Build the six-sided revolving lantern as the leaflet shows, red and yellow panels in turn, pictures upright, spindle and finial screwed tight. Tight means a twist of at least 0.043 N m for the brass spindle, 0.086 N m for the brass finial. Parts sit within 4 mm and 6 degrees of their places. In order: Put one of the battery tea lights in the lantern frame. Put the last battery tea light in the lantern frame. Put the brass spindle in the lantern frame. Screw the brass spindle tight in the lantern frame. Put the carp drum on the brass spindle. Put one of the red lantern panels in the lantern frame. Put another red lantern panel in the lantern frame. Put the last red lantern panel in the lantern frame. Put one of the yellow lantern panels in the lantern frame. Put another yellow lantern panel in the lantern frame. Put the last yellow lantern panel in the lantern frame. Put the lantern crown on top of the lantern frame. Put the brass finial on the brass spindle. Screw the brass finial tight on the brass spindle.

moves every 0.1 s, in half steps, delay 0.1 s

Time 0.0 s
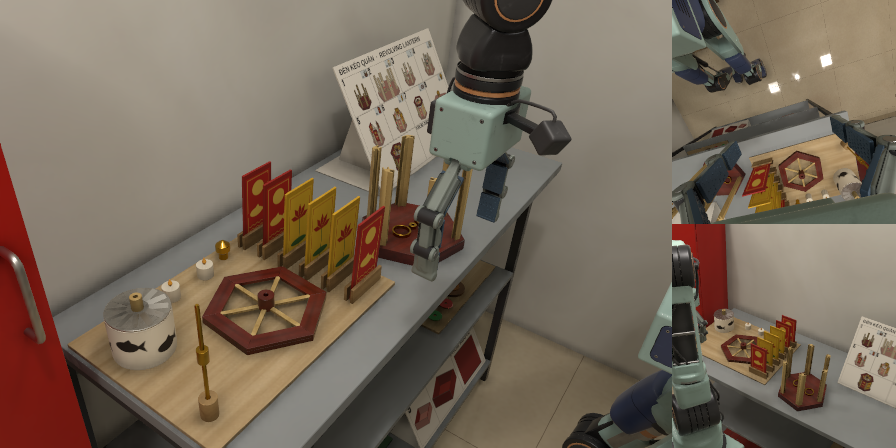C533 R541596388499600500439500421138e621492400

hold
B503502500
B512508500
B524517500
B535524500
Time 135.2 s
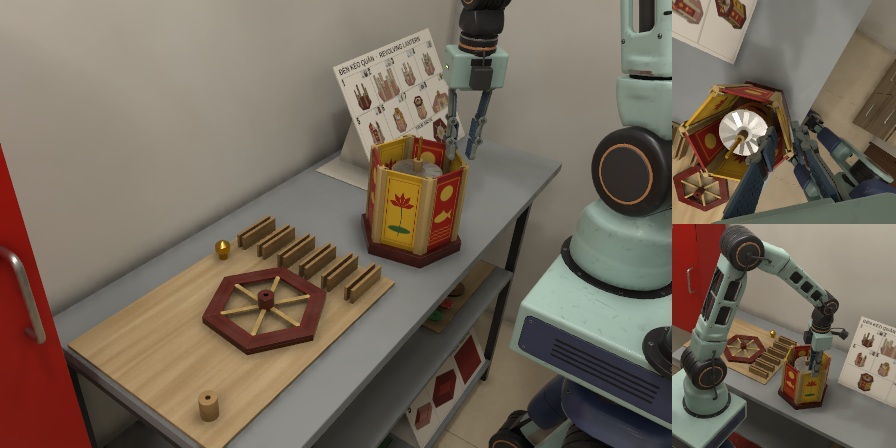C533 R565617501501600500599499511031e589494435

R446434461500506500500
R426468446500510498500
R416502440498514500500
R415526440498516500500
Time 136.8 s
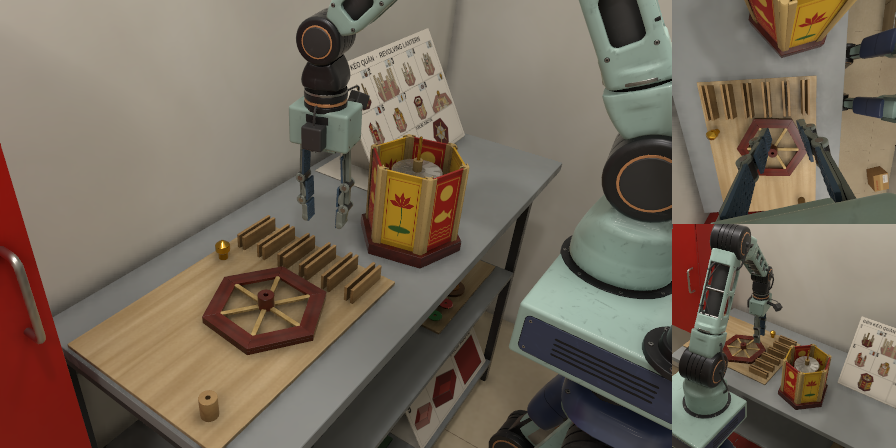C533 R500628454501600500591499458046e561501429

R422542445500516502500e434538479
R431540450500512502500
R446538459500508502500
R469534477500504502500
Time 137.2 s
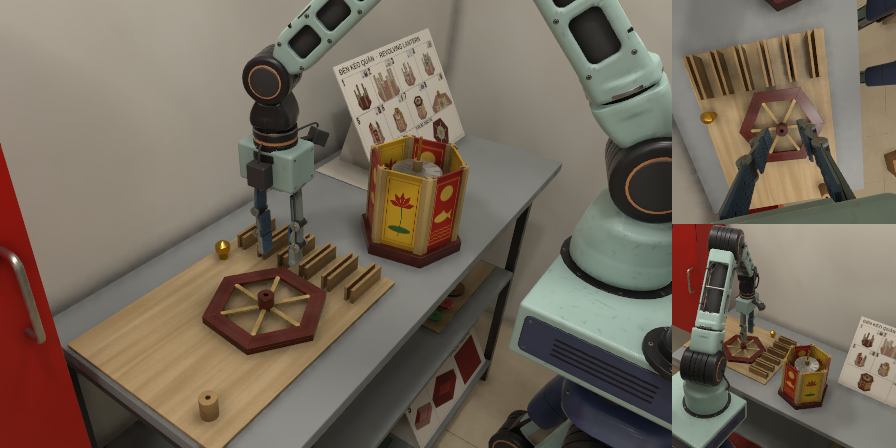C533 R482639440501600500584499446046e544512425

R489528492500502502500
R498516500
hold
hold
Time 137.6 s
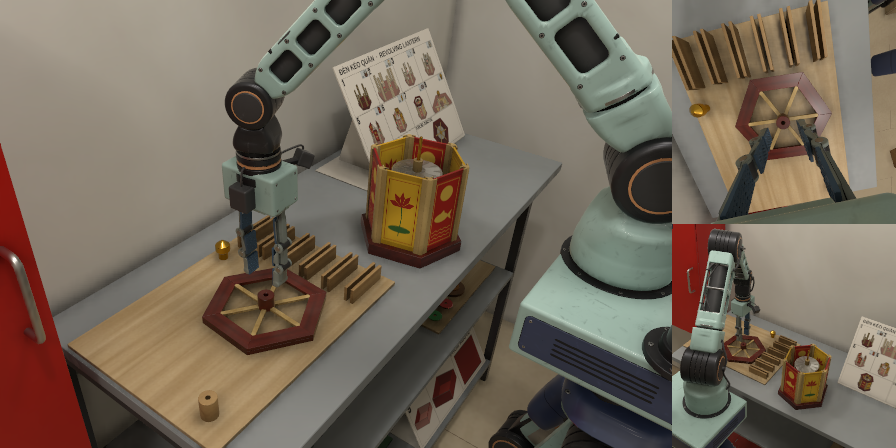C533 R479644438501600500583499445046e542514425

hold
R500516502
R500534502
R500550502
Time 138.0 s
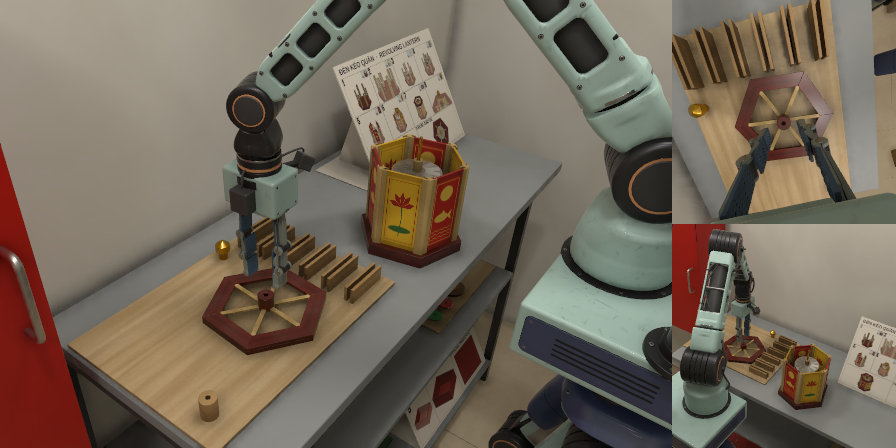C533 R479646438500600500583500445046e541515425

R500554502502500502500
R502546502
R502528500
R500512500
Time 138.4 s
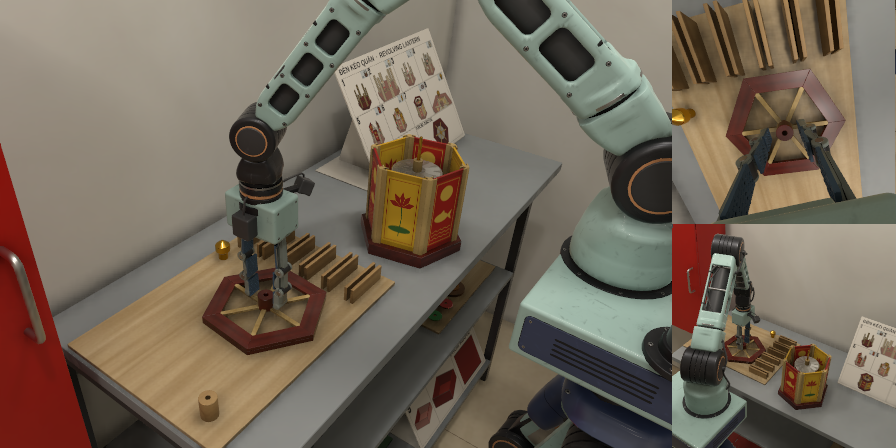C533 R479657439500600500583500445046e536520426

R500504500
hold
R500500500500500500474
hold
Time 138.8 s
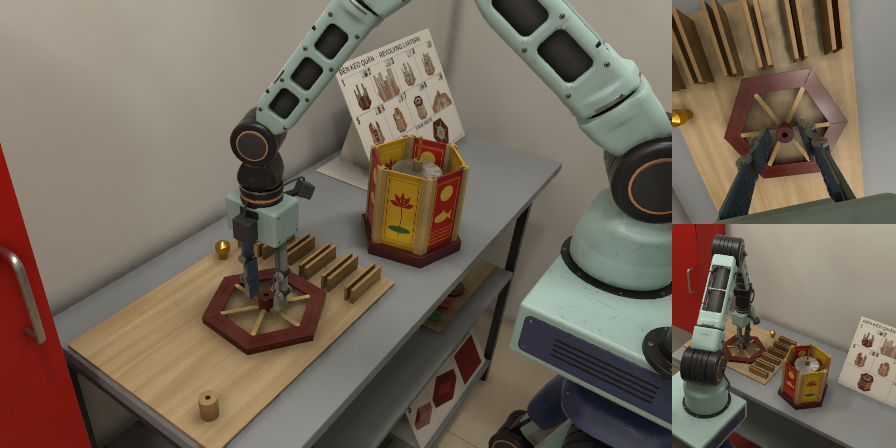C533 R479658439500600501583501445046e535521426

hold
hold
hold
hold
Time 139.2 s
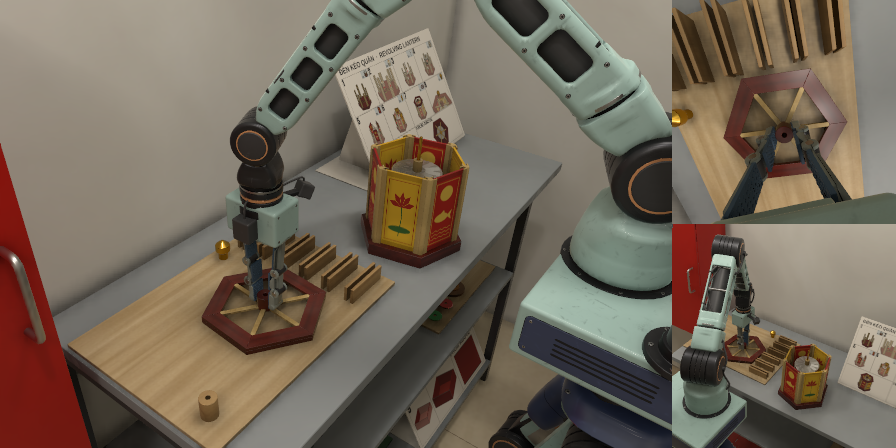C533 R479657439500600501583501445027e535521426

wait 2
R500482500
R502462500
R506438503
R507420505
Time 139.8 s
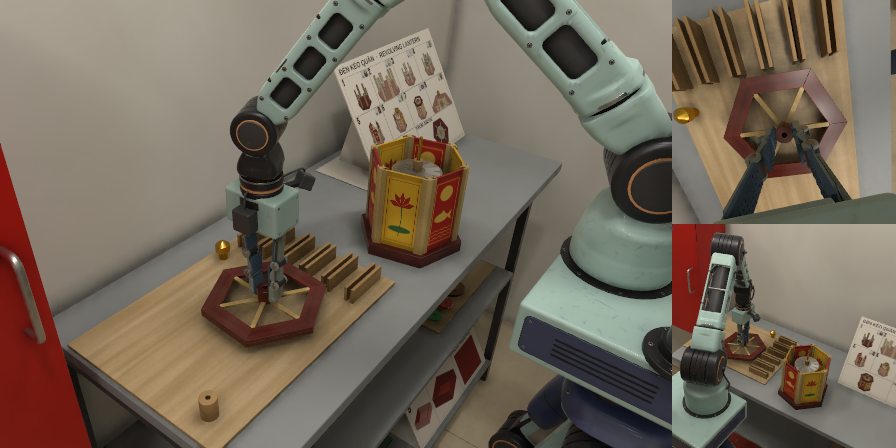C533 R479652439499600501583501445027e537518426

R514410512
R525406522498498498500
R535410532498496498500
R544418540498494500500
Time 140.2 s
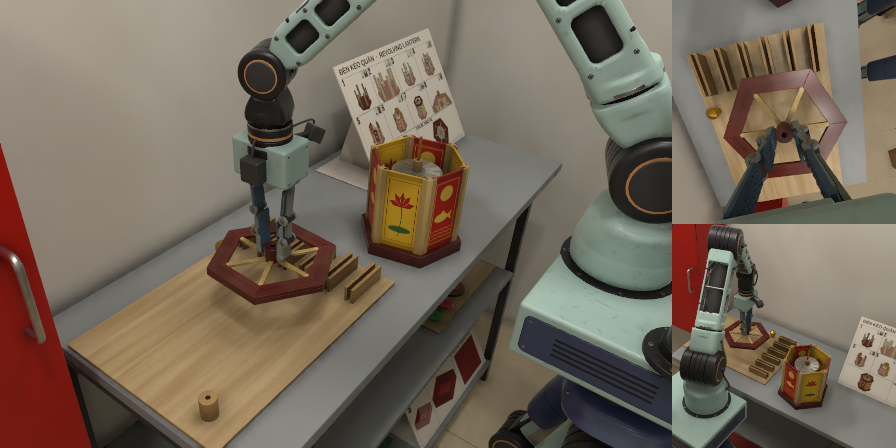C533 R483632442499600501584501446027e549508425

R553428547500492500500
R560436554500490498500
R563448559500490498500
R567456563500490498500
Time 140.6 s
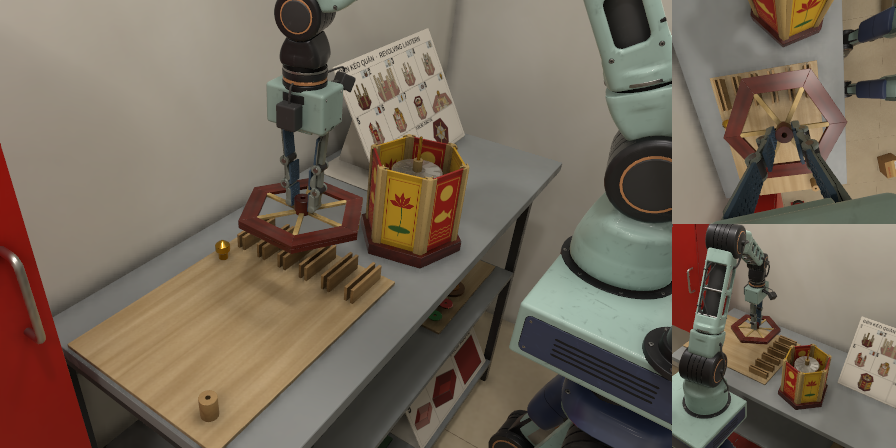C533 R496617453499600501587501451027e563500426

R569462564500490500500
R573462564500490500500
R571462562500490498500
R569462564500490498500
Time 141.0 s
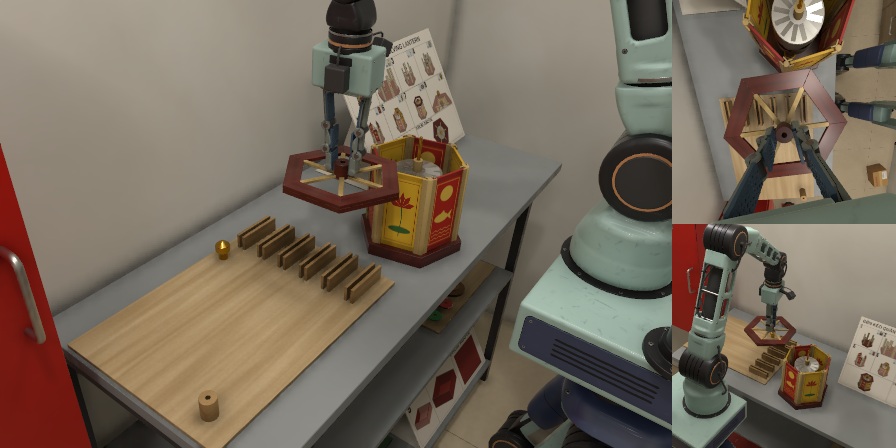C533 R511608468499600500591501458027e575495427

R568462566500490498500
R571464564500492500500
R571466564500492500500
R572468566500492498500
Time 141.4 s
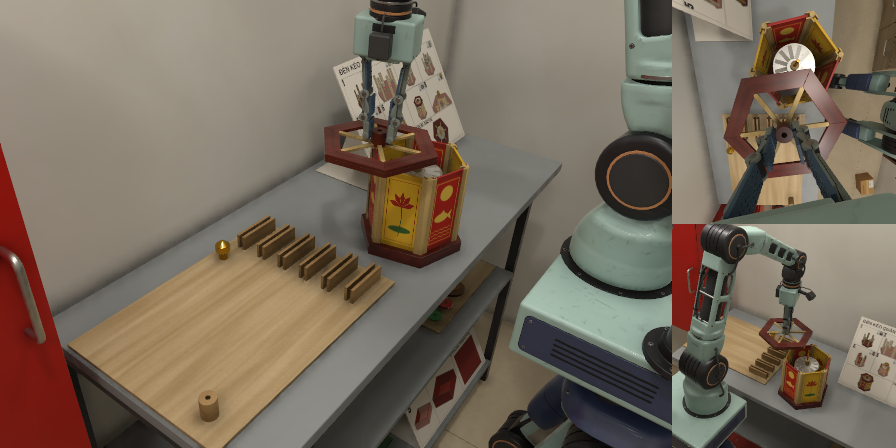C533 R527600482499600500594501465027e584493426

R572478566500492498500
R570494566500494500500
R558516554
R543534537502498498500
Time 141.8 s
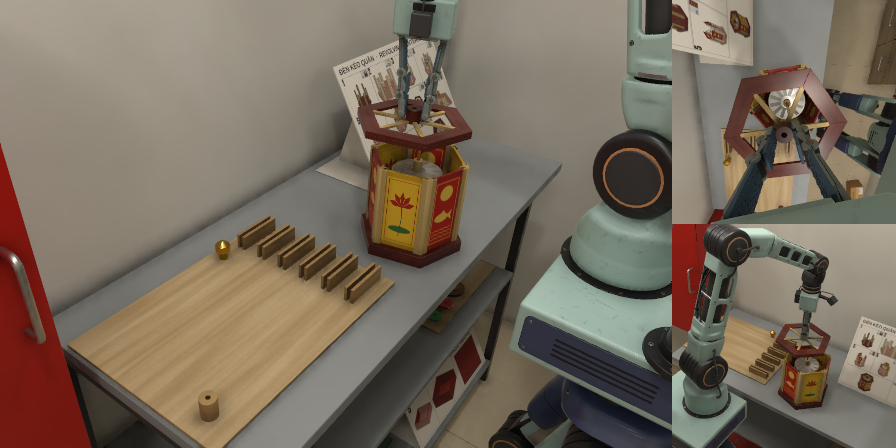C533 R544598497499600500595501470027e587493429

R521536518
R507528505
R502516502
hold
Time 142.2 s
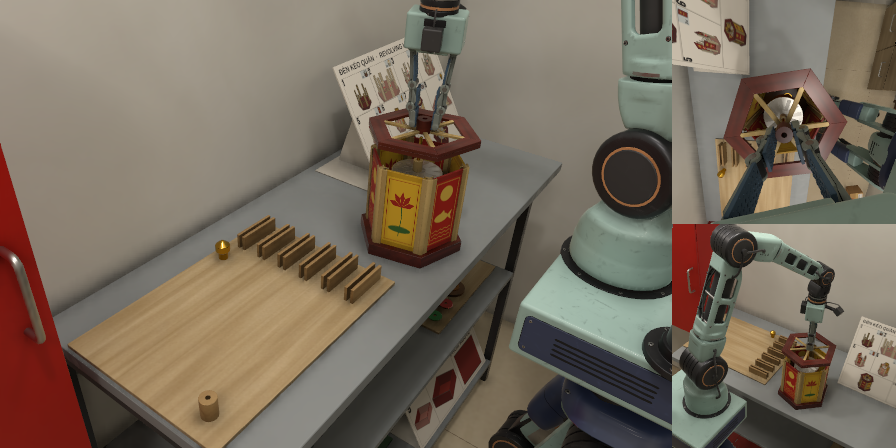C533 R547604500500600501596500471027e586493432

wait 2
R498500500
R496502499
R494504499
R496504499500502500500
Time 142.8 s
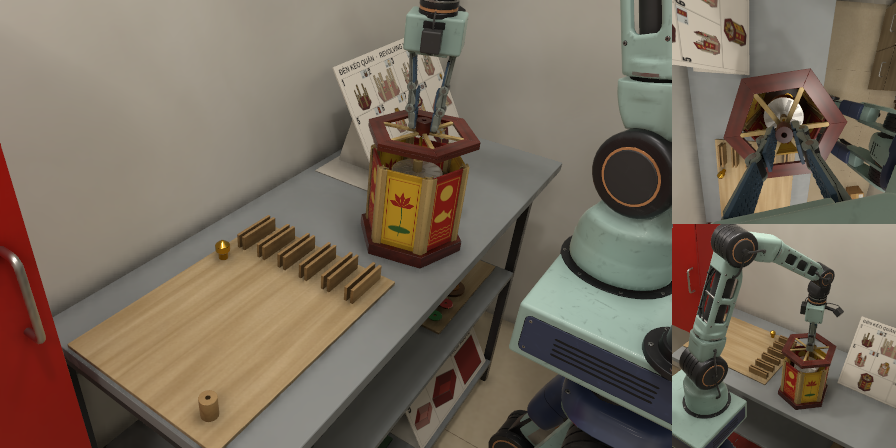C533 R546604500500600501596500471027e586494432

R500506500
R502508500
R500510500
R500510500
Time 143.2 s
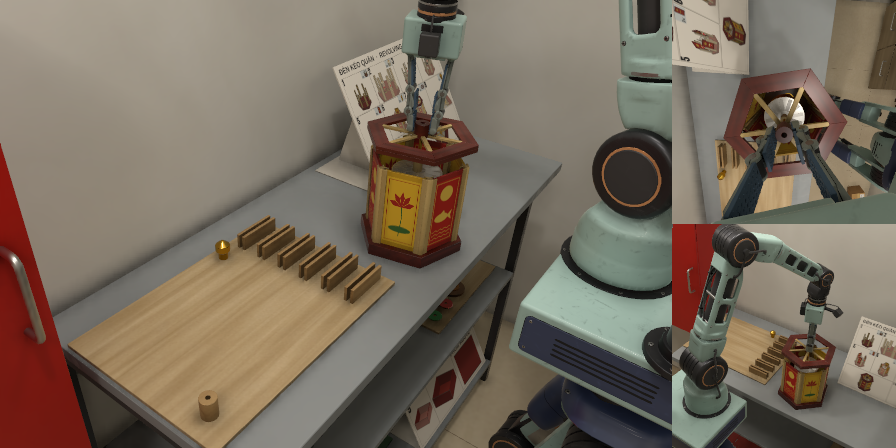C533 R546606500500600501595500470027e586494433

R500510500
R500510500
R500512500
R500512500
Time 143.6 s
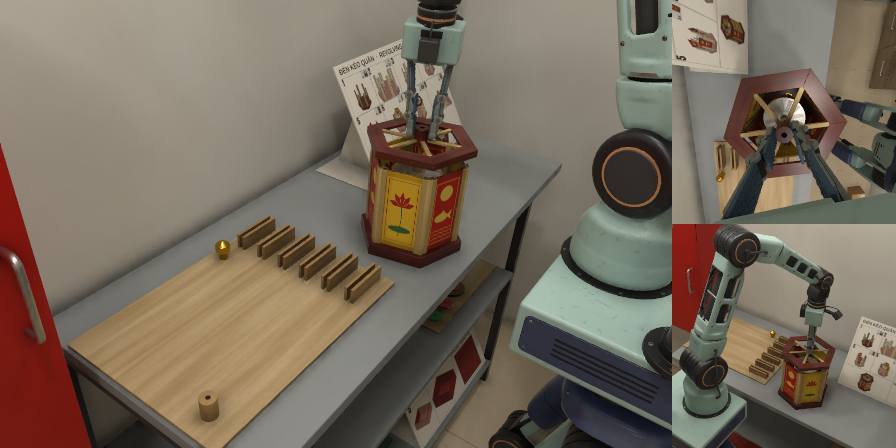C533 R546608500500600501595500470027e585494434

R500510500
R500510500
R500510500e489502502
R500510500
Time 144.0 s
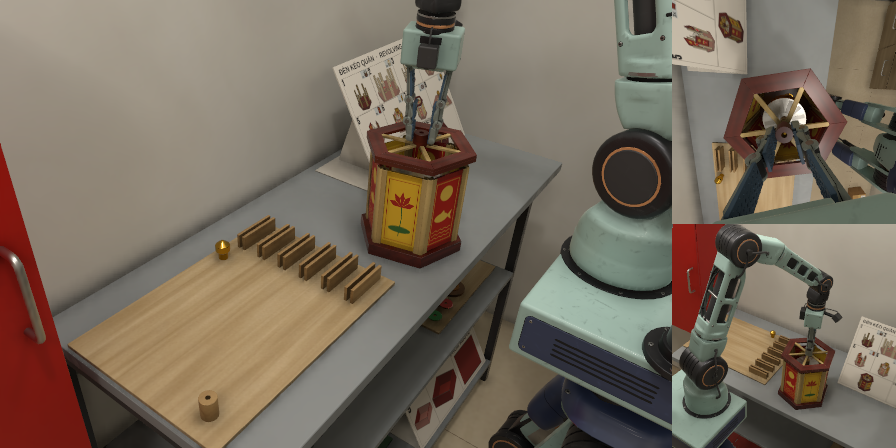C533 R546610500500600501595500470027e584495435

R498510500
R500512500
R500512500
R500510500
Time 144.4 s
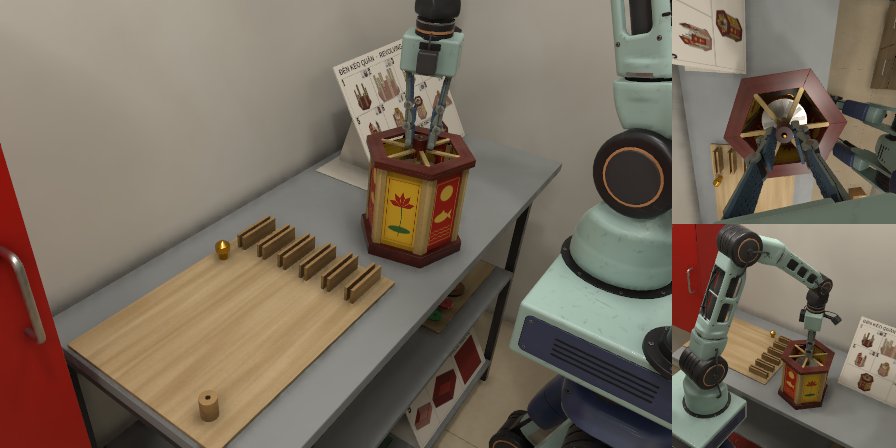C533 R546613500500600501595500470027e583495435

R500510500
R500510500
R500510500
R500500500
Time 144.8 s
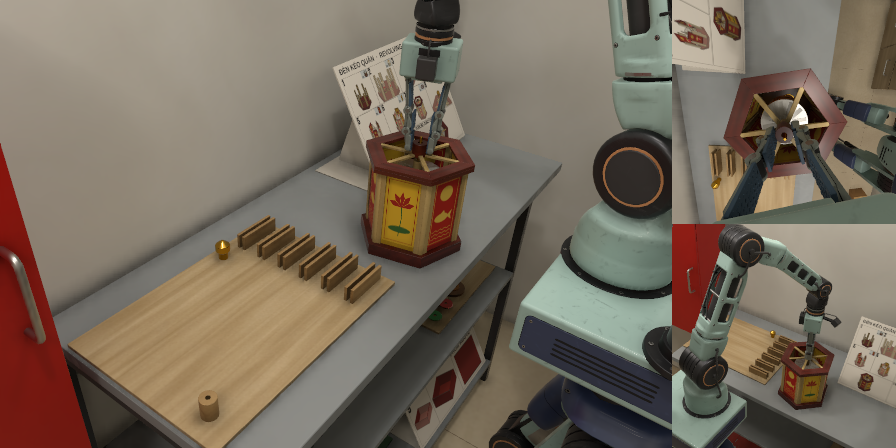C533 R546615500500600501595500470027e582496436

hold
hold
hold
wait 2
R500500500500500500515
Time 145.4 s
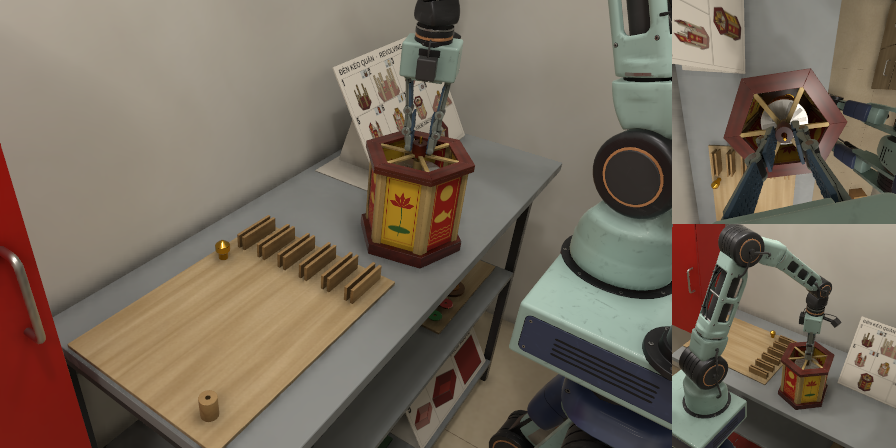C533 R546615500500600501595500470027e582496436

hold
hold
hold
hold
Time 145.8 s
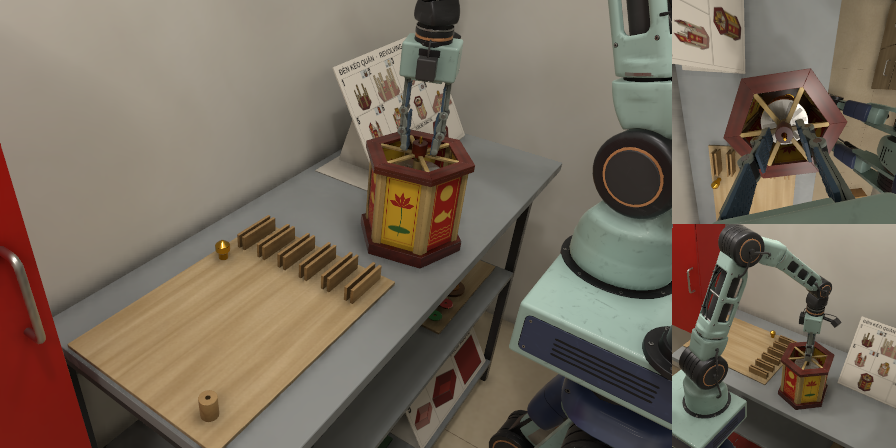C533 R546615500500600501595500470042e582496436

hold
R500482500
R498460500
R488438496
R473432492498498500505
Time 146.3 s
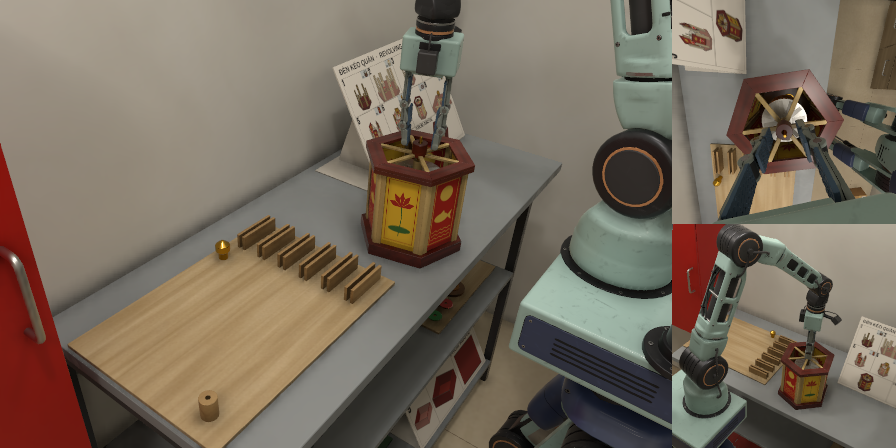C533 R546611500500600501595500470042e583495434

R440458482
R413496476500498500500
R399522474500496498497
R401532474500494500500
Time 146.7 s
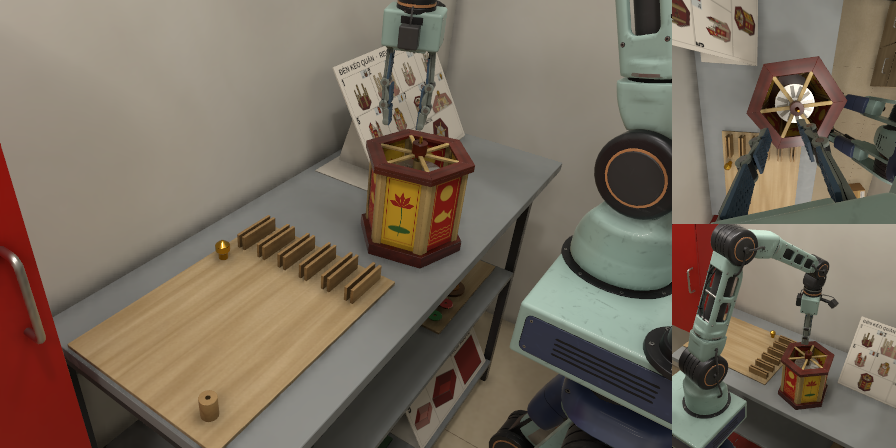C533 R531603496500600501596500472047e579496434

R405540475500494500500
R405542473500494502500
R405542473500494502500
R405542473500494502500
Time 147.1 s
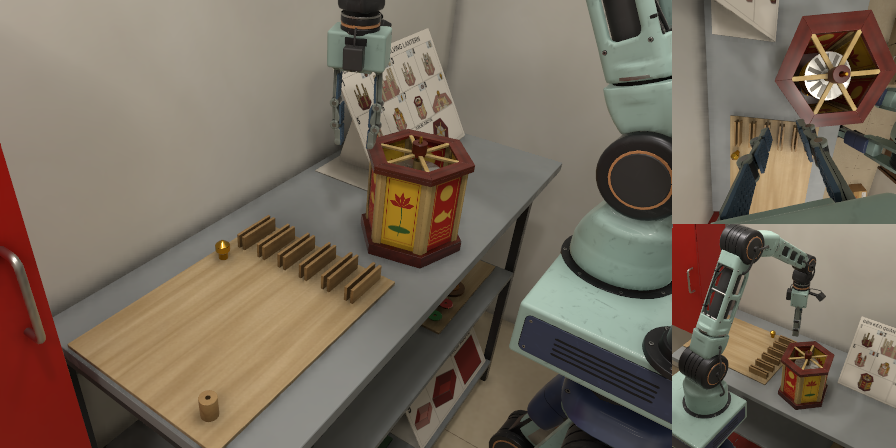C533 R512610490501600500597499475044e570500437

R407542475500492500500
R407544475500492502500
R407544475502494502500
R405542475502494502500
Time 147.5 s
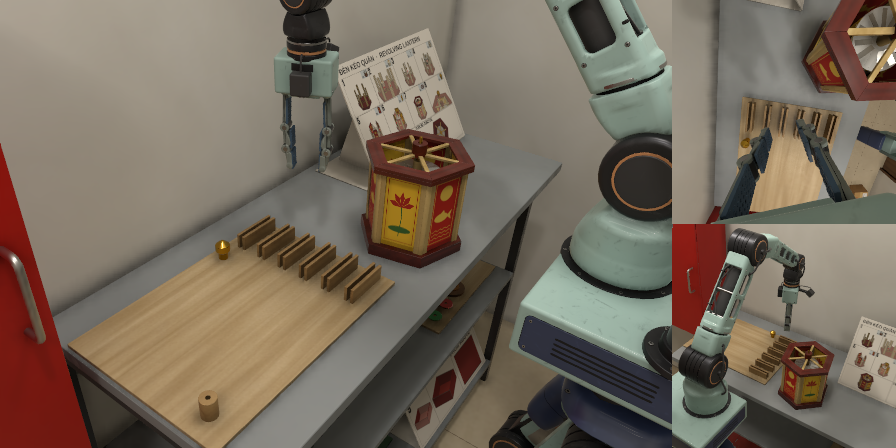C533 R492620485501600499598499481044e556509441

R407544473500494502500
R409548475500494502500e434560497
R411552476502494502500e434566493
R417556476502496502500
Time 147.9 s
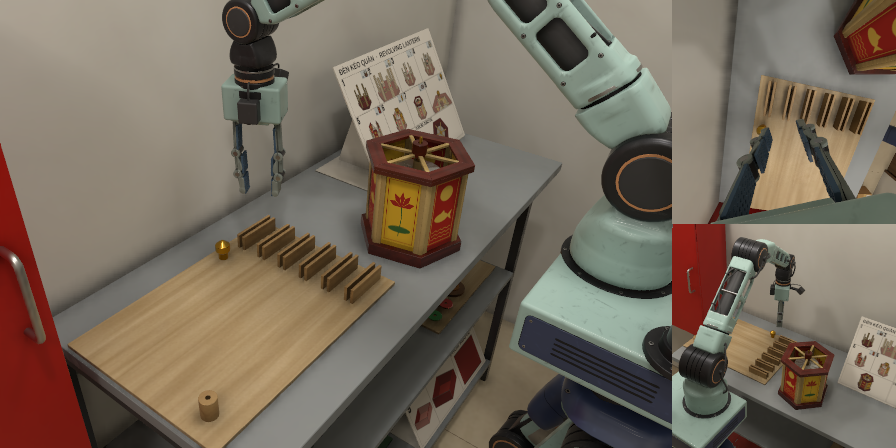C533 R471630479501600499599499485044e541522443

R436560484
R455558489500498502500
R478546497
R494530499
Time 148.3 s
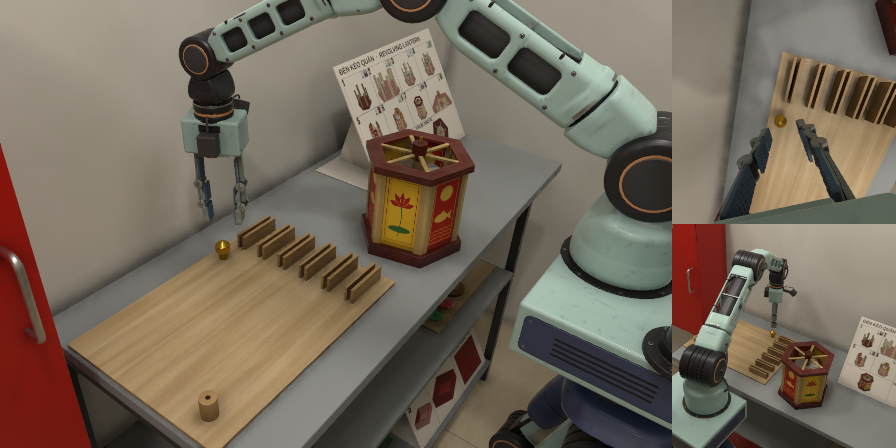C533 R457643474501600499599499487044e530537443

R500514500502500502500
R500504500
hold
hold
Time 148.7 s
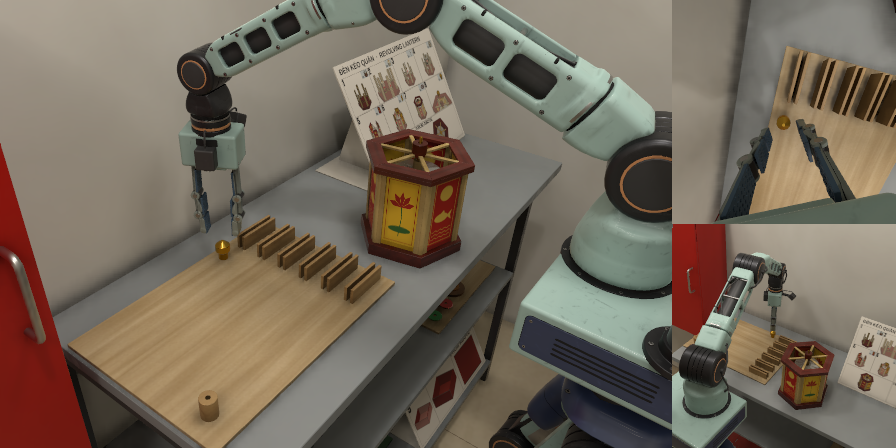C533 R456647474500600500599500487044e528539443

R500516502
R500534502
R500548502
R500550502
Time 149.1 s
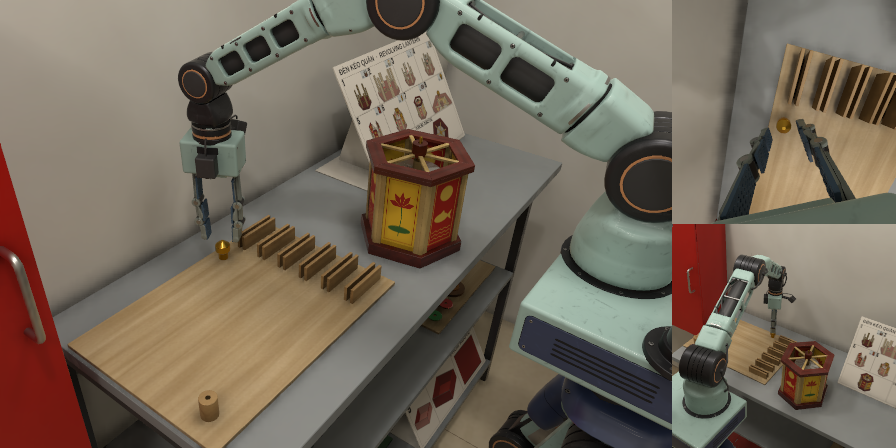C533 R456652474500600500599500487044e528541443

R502542500
R500528500
R500512500
hold
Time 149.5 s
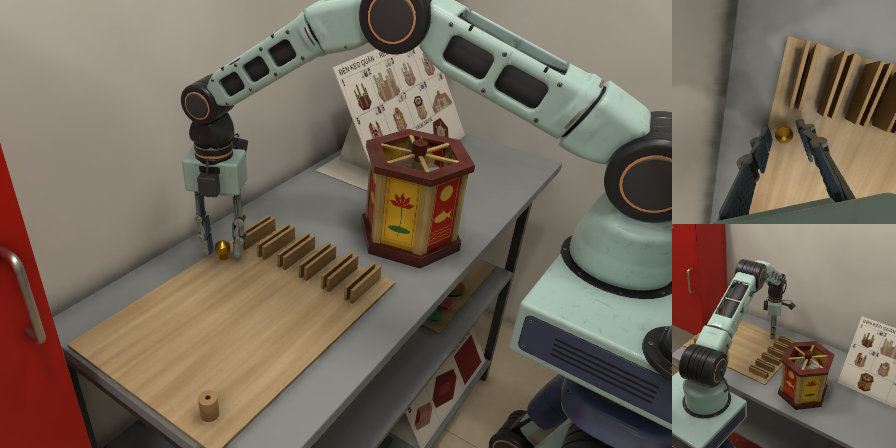C533 R456660475500600500599500487044e526546444

R500500500
R500500500500500500475
hold
hold
hold
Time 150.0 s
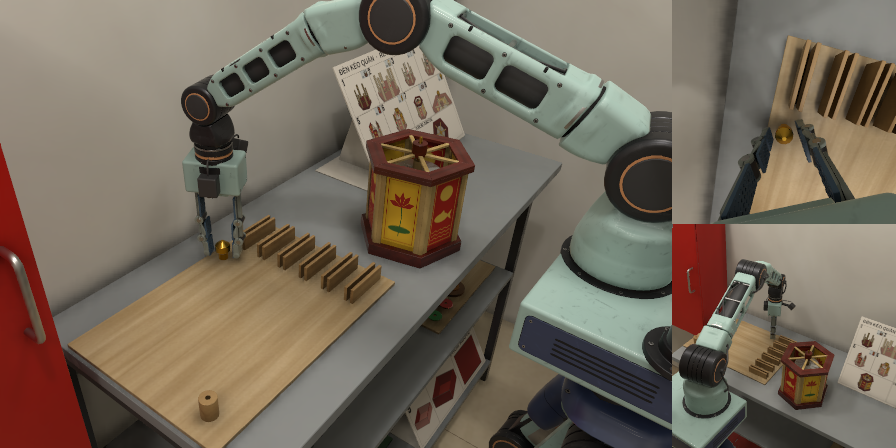C533 R456660475500600500599500487036e526546444

hold
hold
R500500500500500500492
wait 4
R500482500
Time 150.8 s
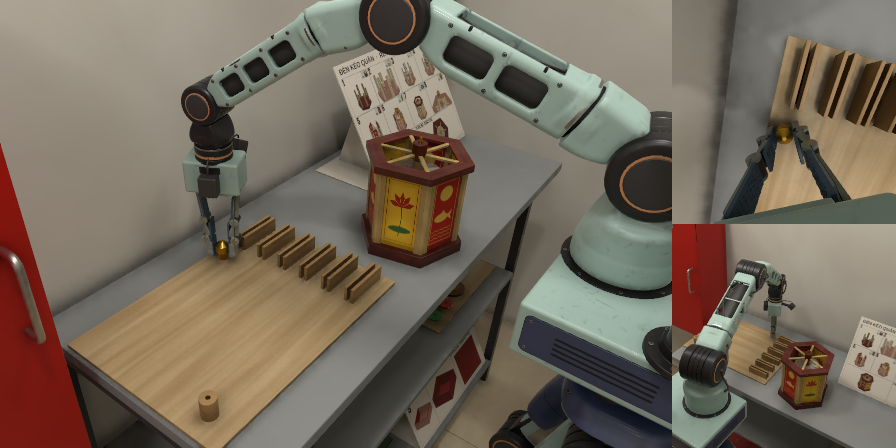C533 R456660475500600500599500487026e526546444

R502460500
R512438504
R523426506500498500500
R543418511500492500500
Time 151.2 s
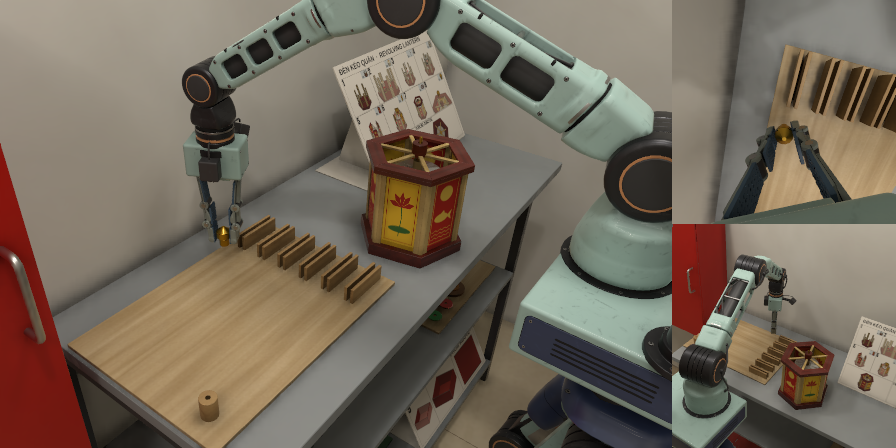C533 R457650475500600500599500487026e528541444

R562422516498486500500
R575432522498482500500
R583442524498480498500
R587452524498478498500e561440498
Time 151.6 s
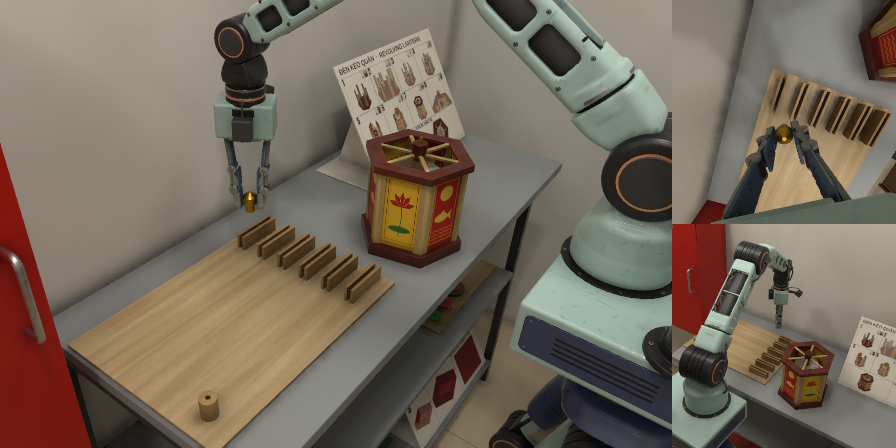C533 R471634479499600500600501499026e540524444

R593456525498478498500
R595460525498476498500
R593460527500474498500
R593462527500474498500
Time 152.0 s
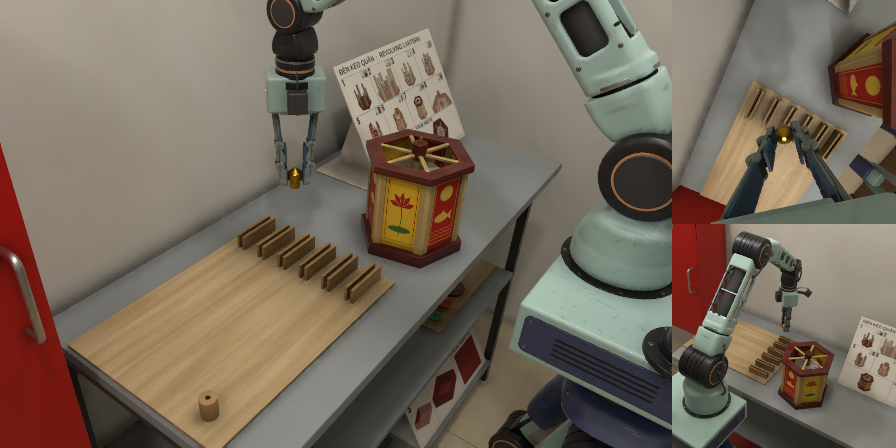C533 R494623485499600500598501519026e558509444

R593462525498474498500
R593462525498474500500
R593462525498474500500
R593460525498476498500
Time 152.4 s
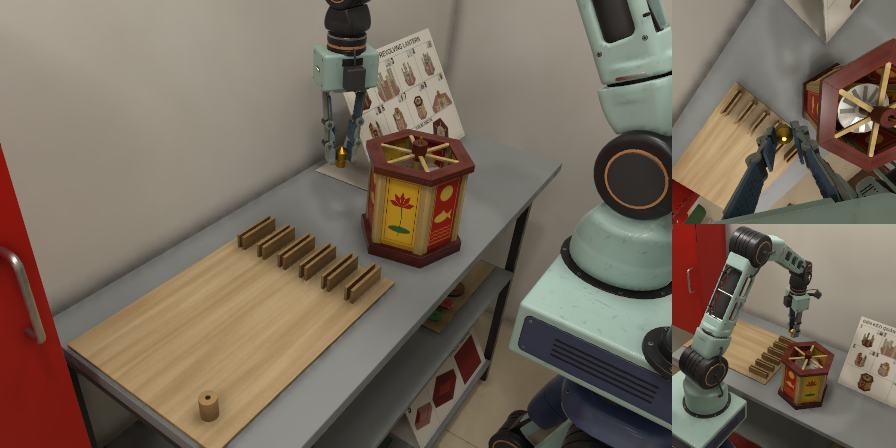C533 R512616490499600500593501536026e569502443

R589462524500478498500
R585466524500480500500
R582468521500482500500
R570474519498486498500e549488498
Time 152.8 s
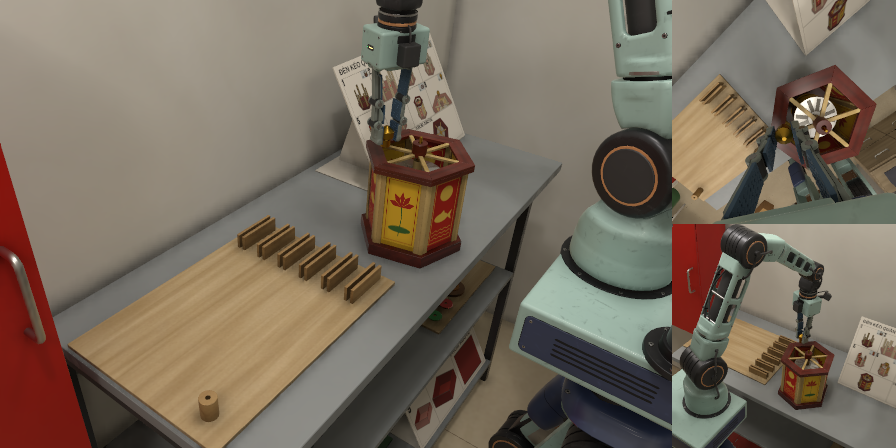C533 R531608496499600500586501551026e582496438

R554482515498490498500e556496517
R546488516500494498500e558500519
R537492510500496500500e548502516
R527496506500496500500e536502514
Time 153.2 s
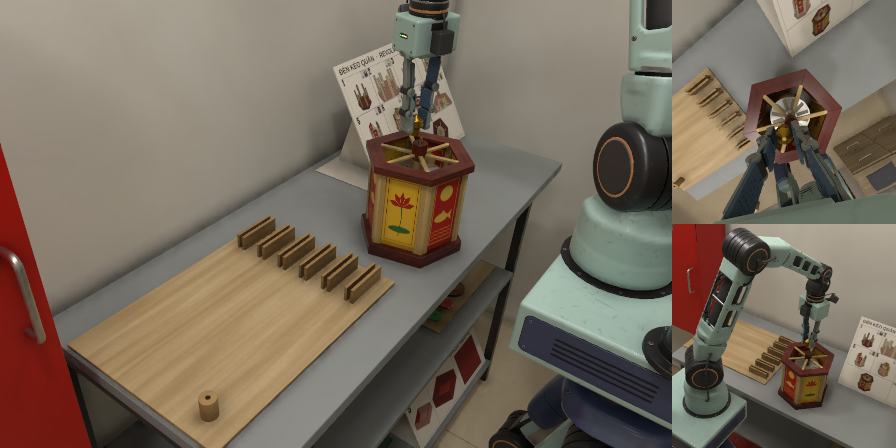C533 R543604499500600500582500557026e593495439

R514498504e519502509
R506500503
R500500500
hold
hold
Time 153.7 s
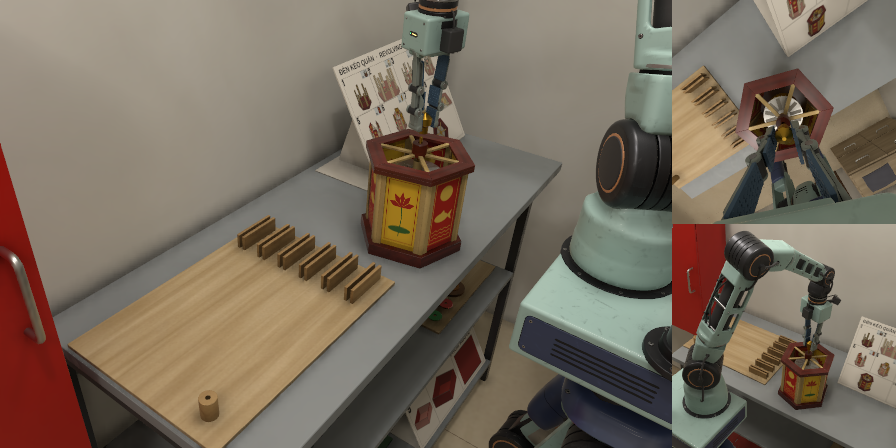C533 R546604500500600500581500558026e599495441

R498504500
R498508500498500498500
R498510500
R498510502500500500500
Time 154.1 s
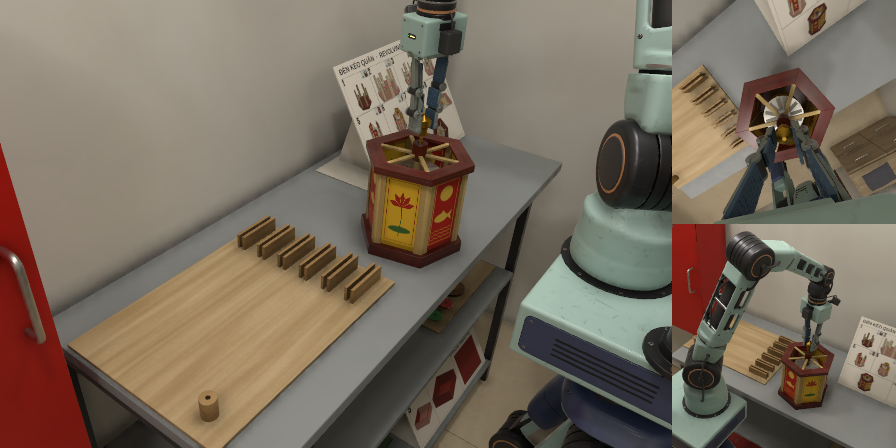C533 R546605500501600499581500558026e598495442

R500510500
R502510500
R500510500
R500510500
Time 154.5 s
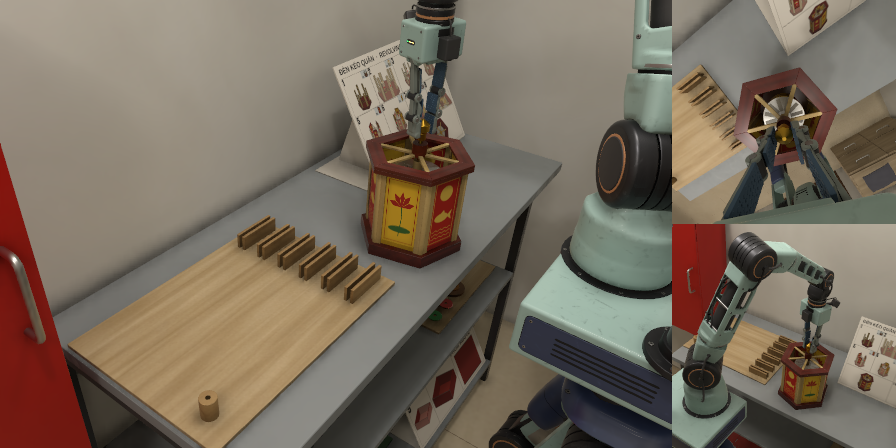C533 R546607500501600500581500558026e598496443

R500510500
R500510500
R500500500
hold
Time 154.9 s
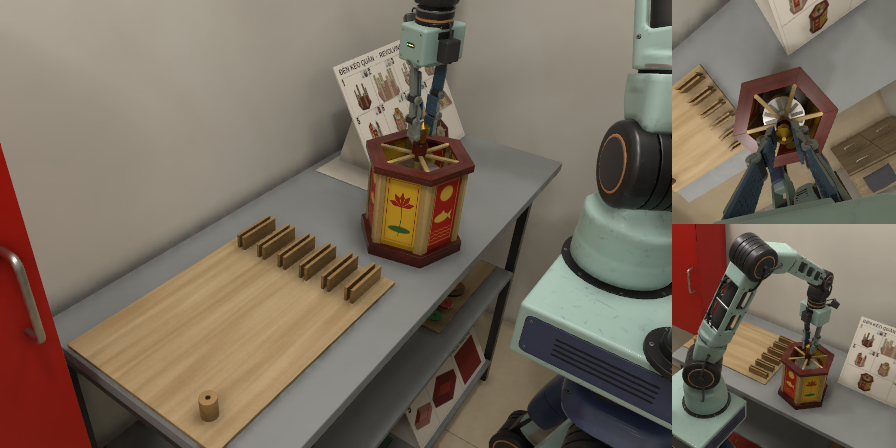C533 R546608500501600500581500558026e598496444

hold
hold
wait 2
R500502502500546500504
R500504502500592500500
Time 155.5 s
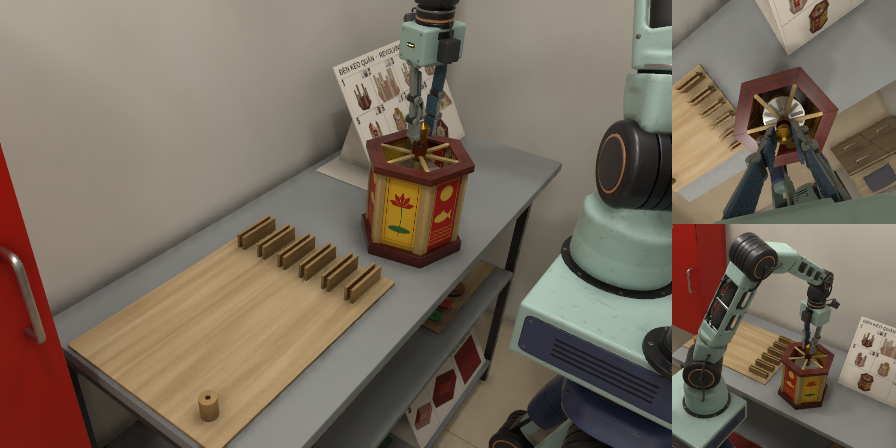C533 R546608500501600500584500554026e598496443

R500504502500606500500
R500504502500608498500
R500504500500608498500
R500504500500608498500
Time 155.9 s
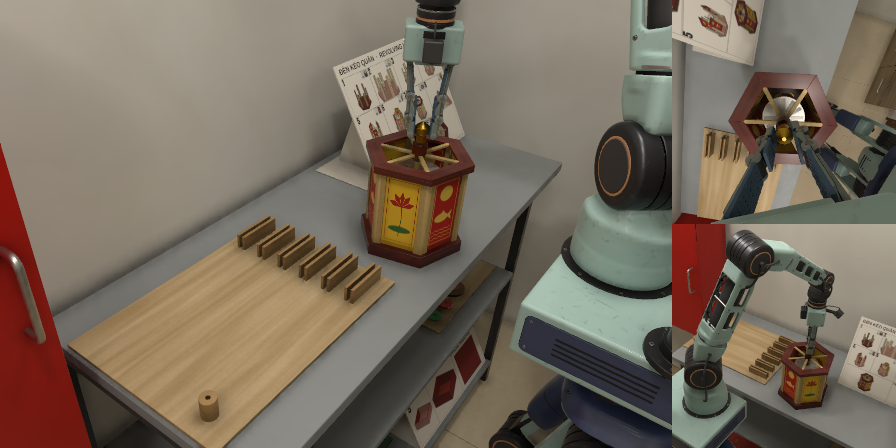C533 R546608500500600499595500468026e594495441

R500504500500610498500
R500504500500610498500
R500504500500608498500
R500504500500608498500
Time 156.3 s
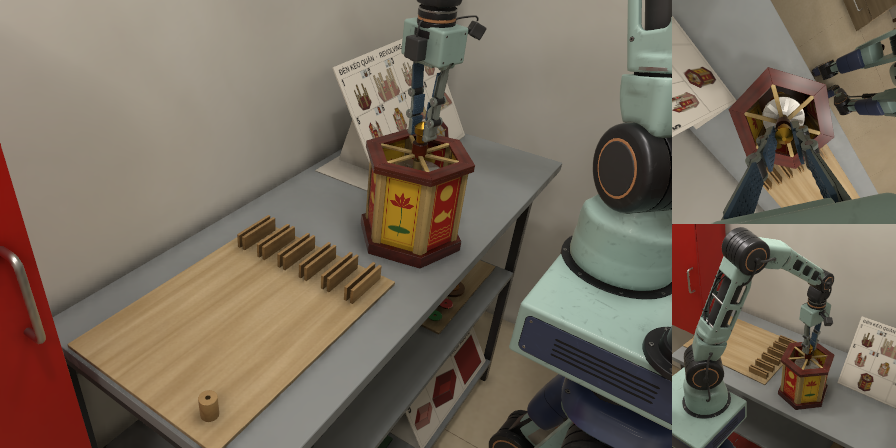C533 R546608500499600500550500414026e593495439

R500504500500608498500
R500504500500610498500
R500504500500608500500
R500504500500610500500
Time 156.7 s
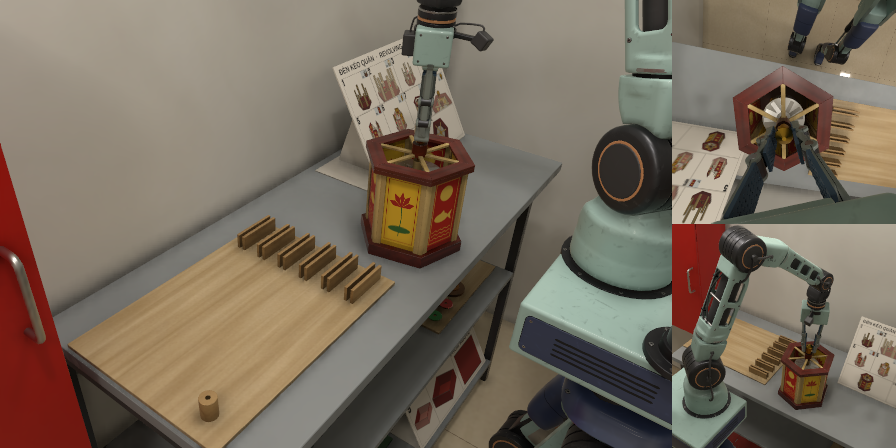C533 R546608499500600500472500404026e590494437

R500504502500610498500
R498502502500610498500
R500502502500610500500
R500502502500610500500
